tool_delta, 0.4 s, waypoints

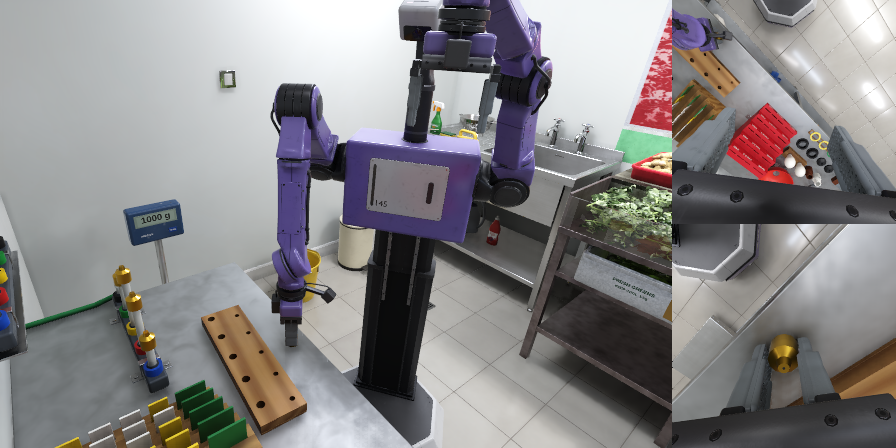R -79 679 749, -1 100 0, 6 0 -100, 29. L 176 123 623, 0 100 0, 96 0 -28, 94. Base. Camera 704, 2 44 90, 100 -4 0

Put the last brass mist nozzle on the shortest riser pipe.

R462480461500500490495 L500500500 B500500500
